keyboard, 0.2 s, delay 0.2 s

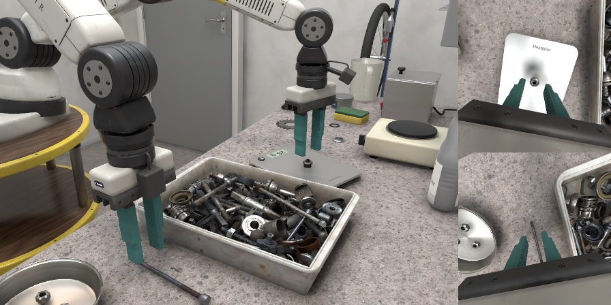R -127 360 474, 4 100 -3, 61 -1 79, 30. L 179 335 805, 3 100 0, -80 2 -60, 40. Camera 403, 0 40 92, 100 0 0

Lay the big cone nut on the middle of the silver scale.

R> a7 r29 w3 k3 l6 z40 L> a6 r20 w2 e5 l5 z40
